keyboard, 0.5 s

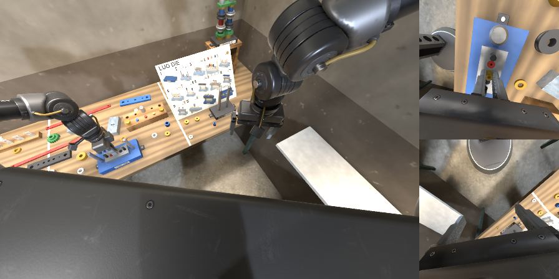R 133 402 246, 0 100 0, -99 0 12, 110. L -460 633 282, 5 99 -11, -46 12 88, 15. Base. Camera 700, 0 88 48, 100 0 0

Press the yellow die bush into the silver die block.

L> d2 f5 s3 i5 j3 x15
